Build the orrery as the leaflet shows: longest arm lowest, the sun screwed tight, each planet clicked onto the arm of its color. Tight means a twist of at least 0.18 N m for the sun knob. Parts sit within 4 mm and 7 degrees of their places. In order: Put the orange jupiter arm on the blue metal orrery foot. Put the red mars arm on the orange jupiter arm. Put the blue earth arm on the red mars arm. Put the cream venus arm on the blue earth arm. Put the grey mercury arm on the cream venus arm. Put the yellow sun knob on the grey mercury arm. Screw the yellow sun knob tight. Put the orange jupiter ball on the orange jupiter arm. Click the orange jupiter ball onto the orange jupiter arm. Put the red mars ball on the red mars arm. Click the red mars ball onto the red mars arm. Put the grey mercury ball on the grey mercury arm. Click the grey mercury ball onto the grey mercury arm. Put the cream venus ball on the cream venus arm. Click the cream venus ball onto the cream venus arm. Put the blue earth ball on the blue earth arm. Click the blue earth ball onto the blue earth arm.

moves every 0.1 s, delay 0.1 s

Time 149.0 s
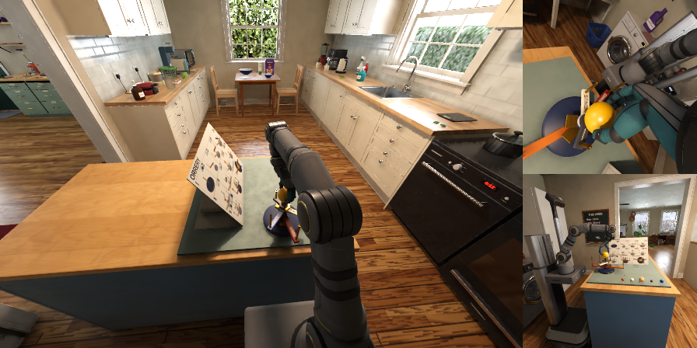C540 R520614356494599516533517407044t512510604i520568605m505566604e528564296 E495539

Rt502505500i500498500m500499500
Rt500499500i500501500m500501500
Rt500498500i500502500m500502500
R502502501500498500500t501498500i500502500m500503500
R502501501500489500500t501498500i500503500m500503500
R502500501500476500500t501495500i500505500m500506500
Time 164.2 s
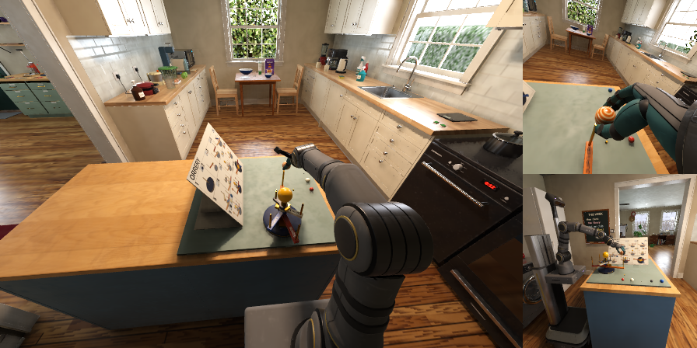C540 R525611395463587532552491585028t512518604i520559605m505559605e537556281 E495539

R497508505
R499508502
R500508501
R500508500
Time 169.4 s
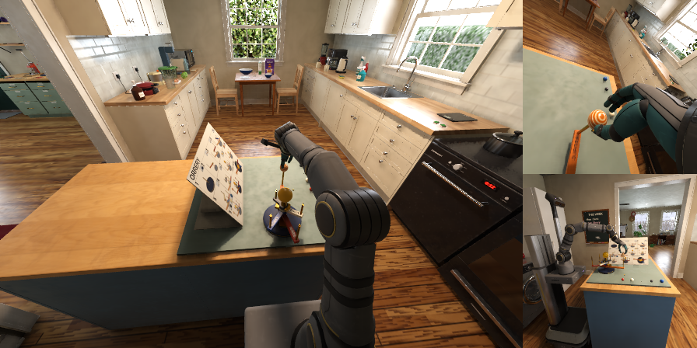C540 R524610396488599508553500585036t513515604i520564605m506564605e534561292 E495539

R499513501t500504500i500498500m500498500
R499510501t500505500i500496500m500496500
Rm500496500
Rt500503500i500496500m500496500
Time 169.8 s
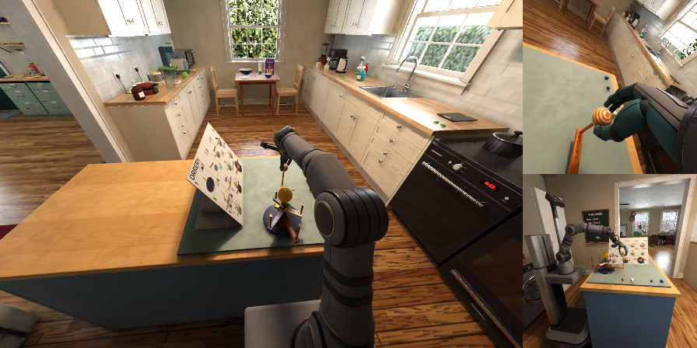C540 R524613396488599508553500585034t513517604i520563605m506563605e534561292 E495539

Rt500498500i500496500m500496500
R501499501t500499500i500501500m499500500
R501498500t500505500i499499500m500498500
R500497500t501511498i499496499m500496498
Rt501513497i499494499m500494498
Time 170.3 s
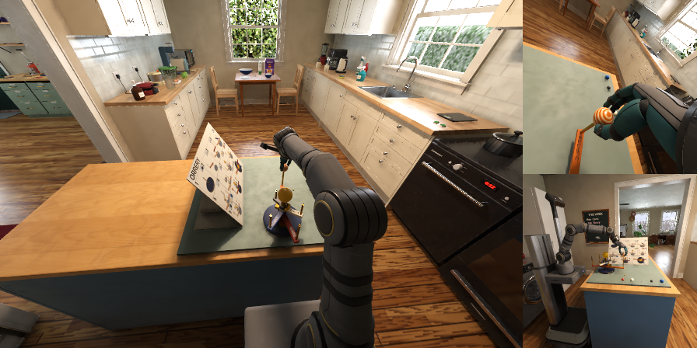C540 R523614396488599508553500585030t513518604i520561605m505560605e534561292 E495539

hold
Rt501512498i499493499m500494499
hold
hold
Rt501513497m500494498
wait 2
Rt501507499i500497499m500497499
Rt501500500i500499500m500500501
Rt500499500i500501500m500501500
R501499500t500498500i500502500m500502500
R501495500t500498500i500503500m500502499
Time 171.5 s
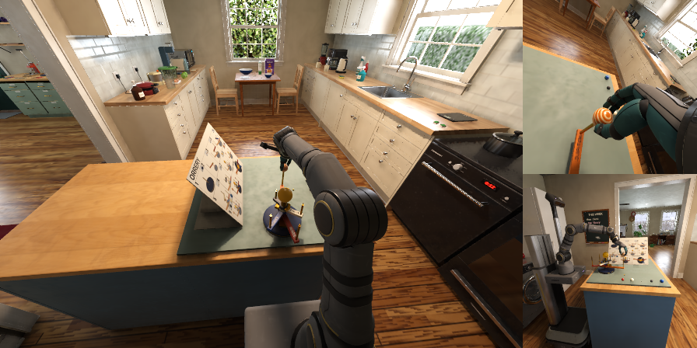C540 R523613396488599508553500585030t513517605i520560605m505560606e534561292 E495539

R502489499t500497500i500503500m500503500
R503480499t500496500i500504500m500505500
R503471498
R502462499
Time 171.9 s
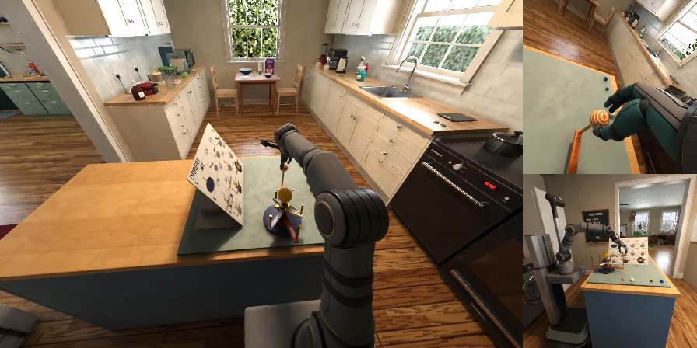C540 R524610396488599508553500585037t513514605i520564605m505564605e534561292 E495539

R502456499i500501500
R501459500
R501467500
R500479500
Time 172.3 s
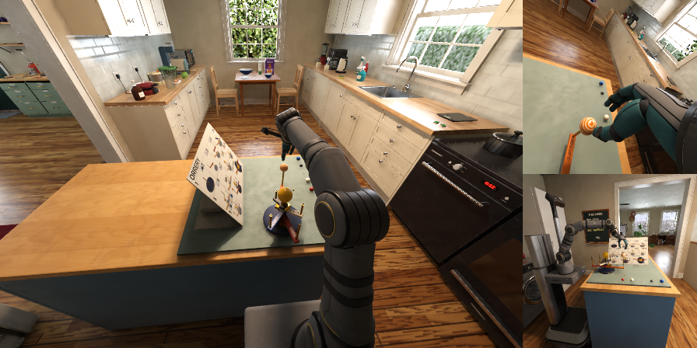C540 R524598396488599508553500585040t513513605i520566605m505566605e534561292 E495539

hold
hold
hold
hold
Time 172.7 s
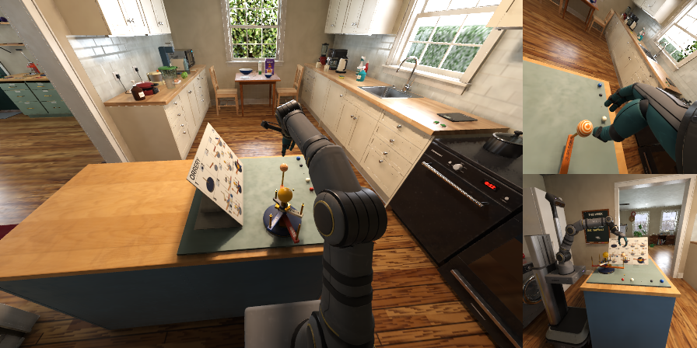C540 R524594396488599508553500585040t513513605i520566605m505566605e534561293 E495539

B500499500
B500493500
B499482500
B499467500
B498454501
